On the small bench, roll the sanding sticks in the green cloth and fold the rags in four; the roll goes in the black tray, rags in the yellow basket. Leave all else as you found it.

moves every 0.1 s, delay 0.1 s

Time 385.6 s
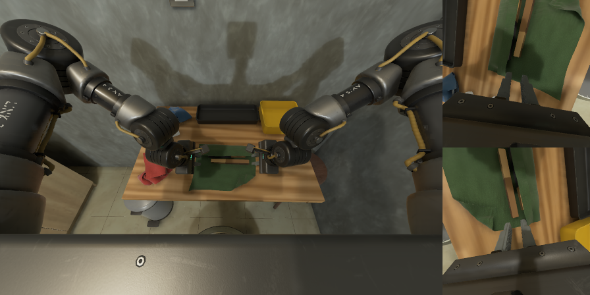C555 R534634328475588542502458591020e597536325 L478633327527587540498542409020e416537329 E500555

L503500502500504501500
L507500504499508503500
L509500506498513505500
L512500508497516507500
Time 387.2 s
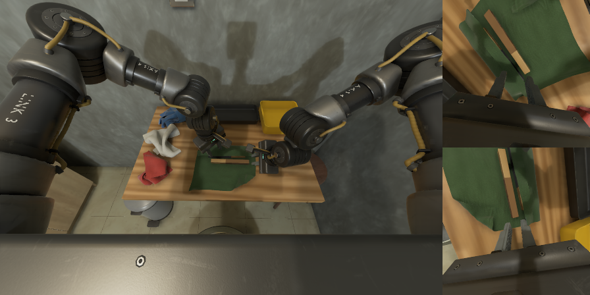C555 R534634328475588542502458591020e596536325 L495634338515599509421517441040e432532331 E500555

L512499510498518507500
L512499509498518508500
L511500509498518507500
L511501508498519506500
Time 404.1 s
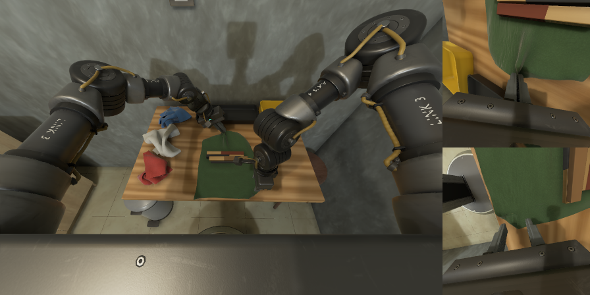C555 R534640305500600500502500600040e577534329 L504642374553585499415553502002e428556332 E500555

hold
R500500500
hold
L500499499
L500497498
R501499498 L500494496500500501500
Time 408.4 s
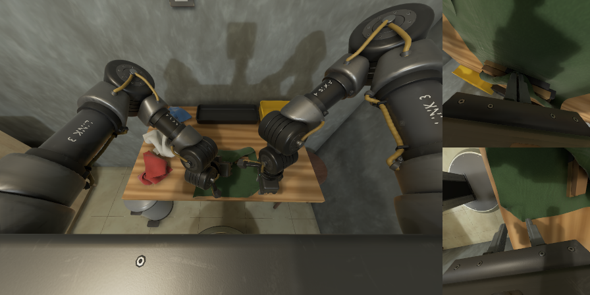C555 R537638302500600500502500600040e578532329 L507645330539573556408530525002e444555332 E500555

R510489531 L499481505490501498500
R511487537 L499477508489502497500e467473501
R511487539 L499477510488502497500e464477498
R509488540500497502500 L498478514489503496500e462482497
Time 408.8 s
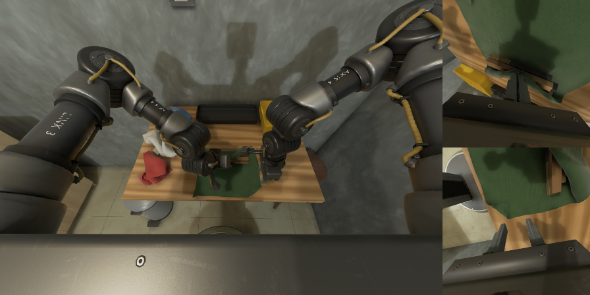C555 R541634313500600500502500600040e587528326 L506638331541578547409534523002e434548332 E500555

R507490540499493503500 L497481517489503495500
R505494538499488505500 L497483519489503495500
R502497535499485506500 L497486521489502495500
R500499531500483507500e512503496 L498489520490502495500
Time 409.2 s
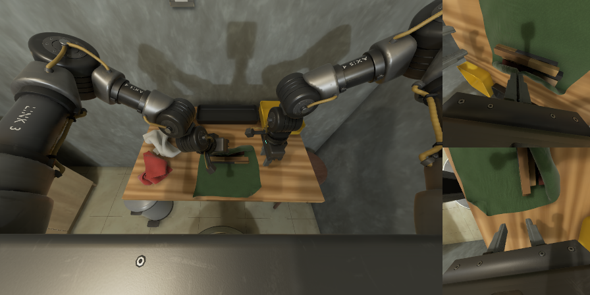C555 R544631330495600498491501600040e598527322 L505630339548582531412544520002e417541330 E500555

R498500527500483507500e507503498 L498492518492502495500
R498501525499483507500e505504499 L498494513494501496500
R497501524499484507500e504504500 L499496508496500497500
R497501524499483507500e502505501 L500499503498500499500
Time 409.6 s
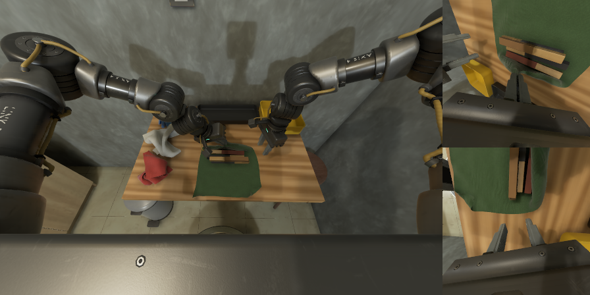C555 R543630340487599496471501596040e600527322 L505627345553582523415550517002e412541329 E500555

R498501524499483507500e502509502
R498501523499483507500e501514503
R498501523499484507500
R497500521499485506500
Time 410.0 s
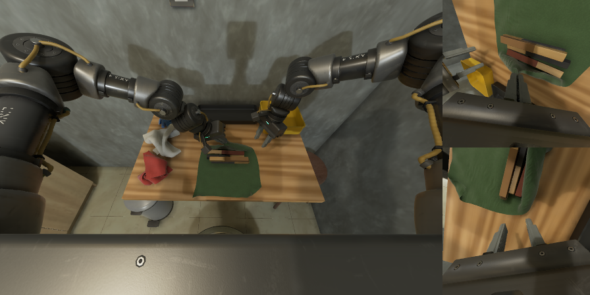C555 R542631350478597489447498585040e600532323 L504627346554582521416551516002e411542329 E500555

R498500519500487506500
R498500513500491504500
R499500508500494503500
R500500504
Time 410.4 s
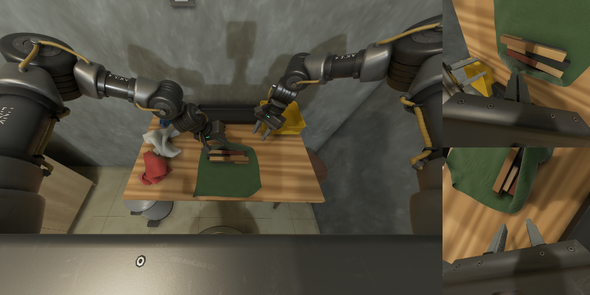C555 R542631357474595484435495576040e596534325 L505627346554582521416551516002e411542329 E500555

hold
R500500500
hold
hold
L500501498501500500500
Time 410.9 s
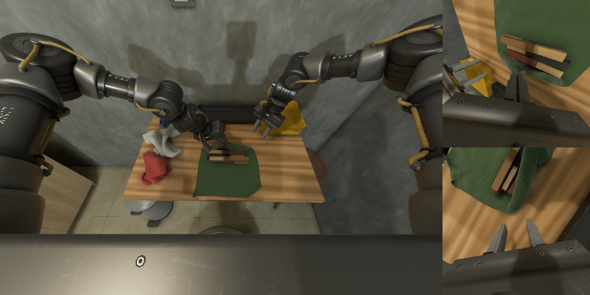C555 R542631357473595484434494575040e596534325 L505627346554582521416551516002e411542329 E500555

L500501495503500500500
L500503490506500501500
L500504487508499501500
L501506484509499502500
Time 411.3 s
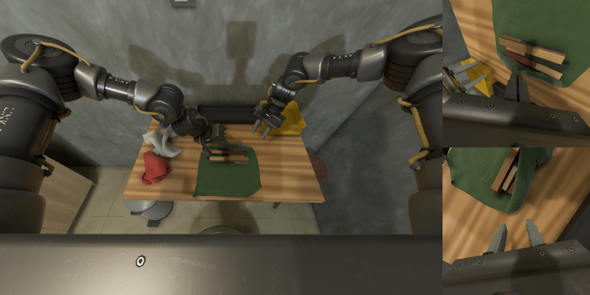C555 R542631357473595484434494575040e596534325 L505627343553581525415550519002e412542329 E500555

L501506484509499502500
L501508484509499503500
L500509484509499503500
L501511485509499503500e524505506
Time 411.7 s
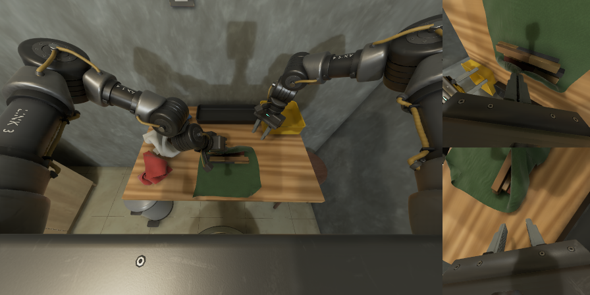C555 R542631357473595484434494575040e596534325 L505630337550579536413545523002e416544330 E500555

L501512486508498503500e525508504
L501513488508498503500e526511505
L501514489508499502500e521516502
L500515491509499501500e520517502
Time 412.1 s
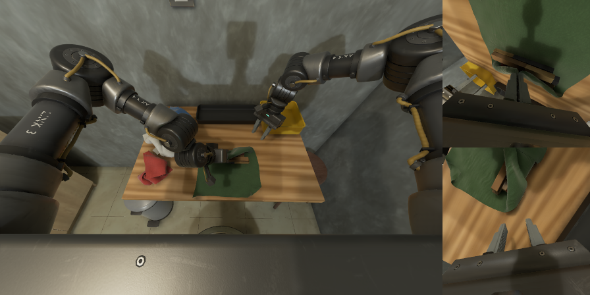C555 R542631357473595484434494575040e596534325 L505635332546576546411538526002e425548332 E500555

L500516491508499501500e519520500
L500516493507499501500
L501514496506499501500
L500511498505499501500
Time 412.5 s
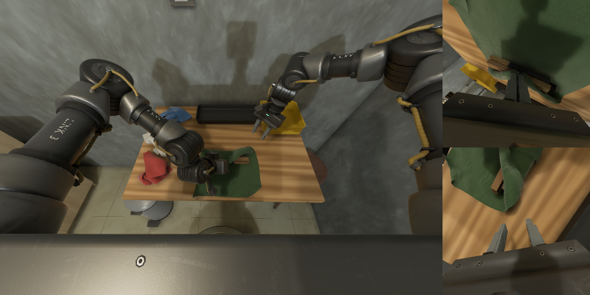C555 R542631357473595484434494575040e596534325 L505642329545571555411534529002e432557332 E500555

L500507499
hold
L500501500
hold
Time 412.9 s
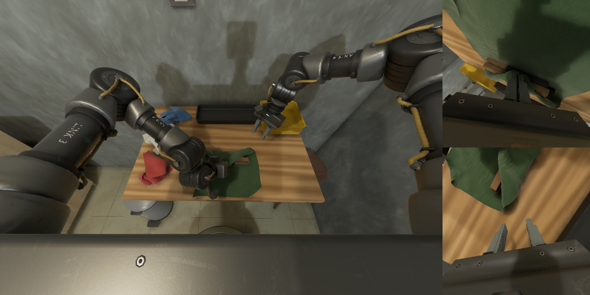C555 R542631357473595484434494575040e596534325 L505644329544569557410533529002e433560332 E500555

hold
R499501500500498499506
R497502499501495499500
R494503499502491498500
R492503499502487498500e487505505 L500500500501500500500
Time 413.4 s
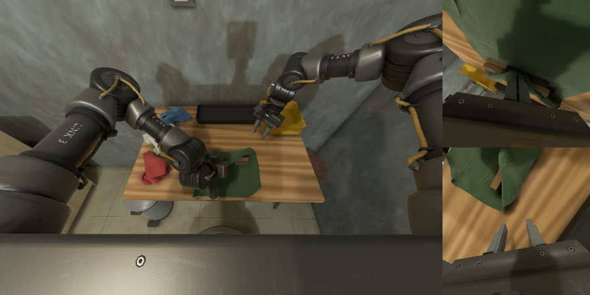C555 R541631357475595484431494573041e595534325 L505644329544569557410533529002e433560332 E500555

R491504500502485498500
R491505499502484498500
R490506499503484497500
R490505499503484497500
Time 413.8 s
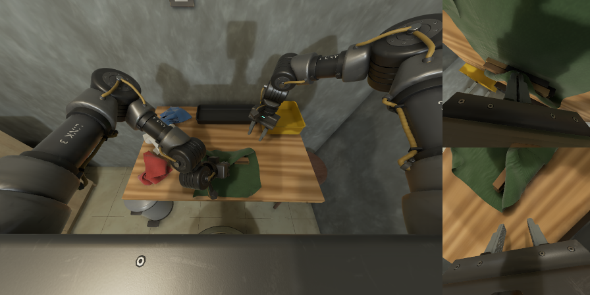C555 R538633357480596482419494558046e589535327 L505644329544569558410533530002e434560332 E500555

R490505500503484497500e482503504
R490505500503483498500e482505504
R490506499503483498500
R491505500503484497500
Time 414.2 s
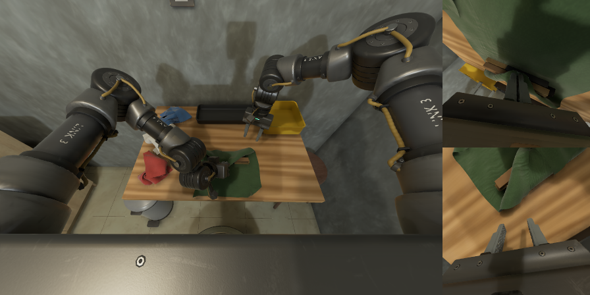C555 R534635357488598482408496538046e581536329 L506644329544569558410533530002e434560332 E500555

R490506499503484497500
R489508499503484497500e482508503
R488513497503484498500
R488517495502486498500 L500500500
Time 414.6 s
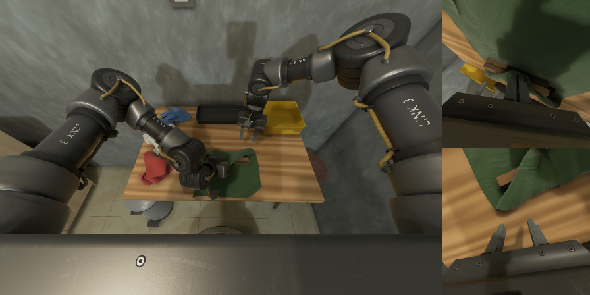C555 R530638357496599484401498516046e573537330 L506644329544569558410533530002e434561332 E500555

R488520493501491498500
R490520493501496499500
R493516494
R497510496
